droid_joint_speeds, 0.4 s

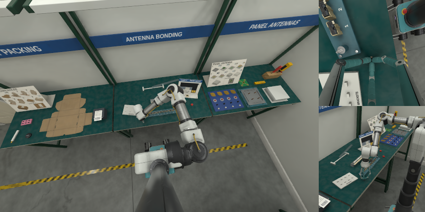R joints 91 0 -129 105 79 -52 -26, 417 117 16, 0 0 -100, -69 72 0, 3, tips 0 -9 199, 7 4 199, -6 4 199. Torso joints 456. Base. Camera 39 -12 1159, 41 -6 -91, -16 -99 0

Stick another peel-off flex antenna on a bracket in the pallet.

[-0.01, 0.00, -0.01, 0.00, -0.01, 0.01, 0.00, 0.97, 0.000, 0.000, 0.000, 0.000, 0.000, 0.000, 0.000, 0.000, 0.000, 0.000, 0.000, 0.000, 0.000]
